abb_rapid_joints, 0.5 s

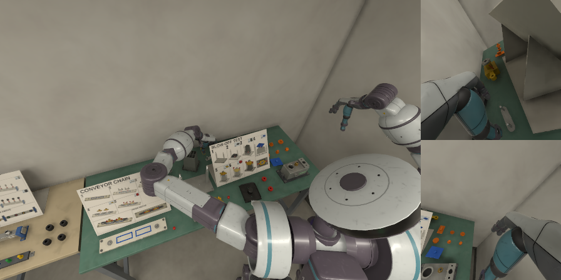R joints 109 57 -52 113 -107 101 -132, 667 -276 1341, 0 0 -100, 100 0 0, 119, tips 21 -14 152, 30 130 154, 6 130 155. L joints 103 67 -97 86 114 -46 -44, 745 423 940, 0 0 -100, -63 78 0, 48, tips 22 -11 153, 21 -105 155, 8 -54 93. Torso joints 495. Base. Camera -167 371 2012, 68 3 -73, 6 -100 1
T_ROB_R: MoveAbsJ [108.8,56.9,-52.4,113.1,-107.5,100.7,-132.3], vmax, fine, tool0;
T_ROB_R: g_MoveTo 119.0;
T_ROB_R: Set_thumb [21.3,-13.6,151.9];
T_ROB_R: Set_index [30.0,129.6,153.6];
T_ROB_R: Set_middle [5.7,130.3,154.5];
T_ROB_L: MoveAbsJ [103.2,66.8,-96.6,85.9,113.8,-46.1,-44.4], vmax, fine, tool0;
T_ROB_L: g_MoveTo 48.1;
T_ROB_L: Set_thumb [21.9,-11.0,153.4];
T_ROB_L: Set_index [21.4,-104.6,155.1];
T_ROB_L: Set_middle [8.2,-54.3,92.9];
Set_torso [495.3];
Set_base [0.0,0.0,0.0];

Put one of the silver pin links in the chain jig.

T_ROB_L: MoveAbsJ [101.9,67.3,-96.8,87.4,112.8,-44.7,-43.5], vmax, fine, tool0;
T_ROB_L: g_MoveTo 47.4;
T_ROB_L: Set_thumb [21.9,-11.2,153.4];
T_ROB_L: Set_index [21.3,-104.6,155.1];
T_ROB_L: Set_middle [8.2,-54.4,93.4];
Set_base [-0.1,0.1,0.0];
